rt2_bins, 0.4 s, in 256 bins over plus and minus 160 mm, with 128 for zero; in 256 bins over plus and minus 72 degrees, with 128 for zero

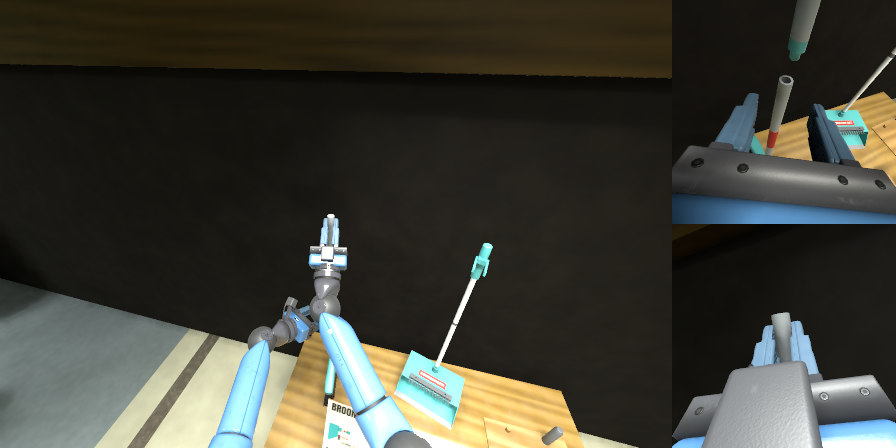R 711 15 815, 84 -6 54, -7 -100 1, 17. L 670 57 474, 66 -65 -37, -70 -72 0, 56. Base. Head 0 34. Camera 119 0 1221, 82 0 -57, 0 -100 0

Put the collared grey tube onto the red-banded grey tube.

0 129 127 120 129 128 128 254 146 110 113 129 127 128 104 128 128 128 128 128
